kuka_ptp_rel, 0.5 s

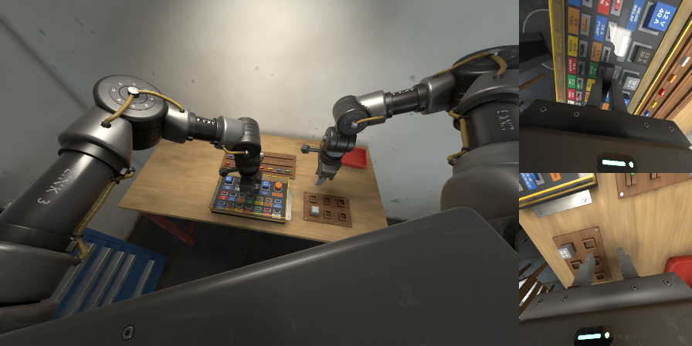R joints 97 48 -123 120 -63 -9 -89, 419 -334 83, 0 0 -100, 92 -40 0, 40. L joints 92 -14 -121 84 -59 5 76, 448 -63 54, 0 0 -100, 92 -39 0, 13. Torso joints 885. Base. Head -14 56. Camera 120 -18 659, 54 -14 -83, -24 -97 0

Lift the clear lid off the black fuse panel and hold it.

L: PTP_REL {A1 3.30, A2 0.93, A3 2.84, A4 2.88, A5 -2.08, A6 1.61, A7 1.50}
L: GRIP(0.0)
